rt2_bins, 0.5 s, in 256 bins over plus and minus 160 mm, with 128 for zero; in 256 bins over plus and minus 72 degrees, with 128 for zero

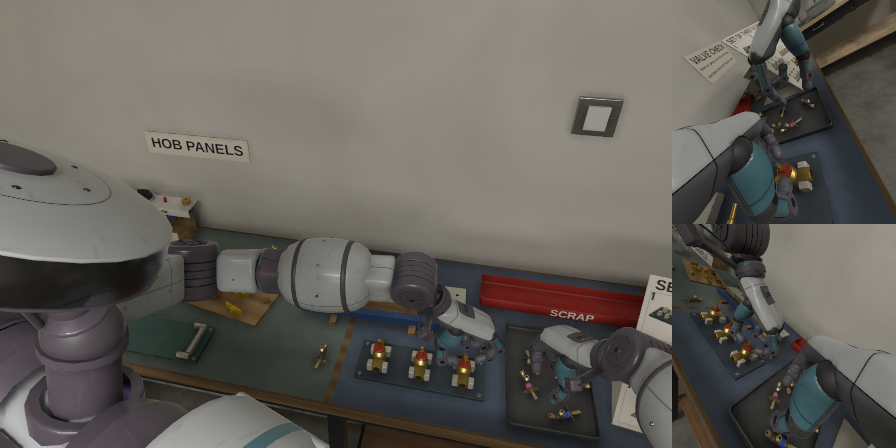R 689 -323 98, 3 12 -99, 70 70 11, 28, tips 21 24 153, 22 91 155, 9 54 93. L 685 -168 50, 1 0 -100, -63 77 0, 18, tips 24 -31 133, 26 -84 135, 9 -55 85. Base. Camera -62 -386 954, 66 47 -59, 56 -83 -3

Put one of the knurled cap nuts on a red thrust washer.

0 128 128 128 128 128 128 196 128 128 128 128 128 128 128 128 128 128 128 144 128 128 128 220 128 128 128 128 128 128 128 129 132 128 128 128
